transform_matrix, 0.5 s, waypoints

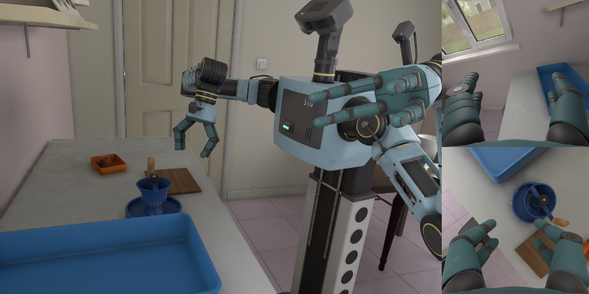R 430 -62 199, 26 11 -96, 71 -70 11, 59, tips 18 -38 131, 19 37 131, -19 38 131, -19 -38 131. L 413 439 423, 97 0 -22, -6 -96 -26, 112, tips 19 66 131, 19 -66 131, -19 -66 131, -19 66 131. Base. Camera 757 735 495, -44 -84 -31, -89 44 7
right matrix: 0.656 0.707 0.264 0.430 0.707 -0.698 0.112 -0.062 0.264 0.113 -0.958 0.199; gripper: 0.059; thumb: 0.018 -0.038 0.131; index: 0.019 0.037 0.131; middle: -0.019 0.038 0.131; ring: -0.019 -0.038 0.131
left matrix: 0.215 -0.058 0.975 0.413 -0.265 -0.964 0.001 0.439 0.940 -0.259 -0.223 0.423; gripper: 0.112; thumb: 0.019 0.066 0.131; index: 0.019 -0.066 0.131; middle: -0.019 -0.066 0.131; ring: -0.019 0.066 0.131
base: 0.000 0.000 0.000

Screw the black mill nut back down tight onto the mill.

right matrix: 0.483 0.811 0.329 0.398 0.811 -0.556 0.181 -0.055 0.330 0.180 -0.927 0.201; thumb: 0.019 -0.037 0.131
left matrix: 0.214 -0.057 0.975 0.414 -0.266 -0.964 0.002 0.438 0.940 -0.260 -0.222 0.423
